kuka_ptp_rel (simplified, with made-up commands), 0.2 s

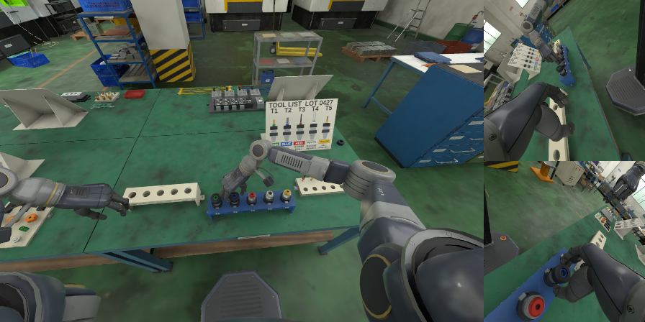R joints 28 66 -93 79 100 -65 -66, 427 -7 145, -1 -1 -100, -32 95 0, 46, tips 15 16 124, 24 77 125, 7 77 126, -10 40 66, -22 40 59. L joints 94 61 -71 96 99 -101 -73, 341 374 253, 0 0 -100, -25 97 0, 40, tips 15 -19 124, 24 -74 125, 7 -74 125, -10 -40 66, -21 -39 60. Torso joints 734. Base. Camera 110 -6 741, 64 -6 -77, -9 -100 0

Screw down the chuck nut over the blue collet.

R: PTP_REL {A1 -9.85, A2 2.53, A3 2.03, A4 -12.25, A5 6.50, A6 -13.93, A7 -23.40}
R: GRIP(45.6)
L: PTP_REL {A1 0.07, A2 -0.02, A3 0.00, A4 0.07, A5 0.00, A6 -0.02, A7 0.00}
L: GRIP(40.2)
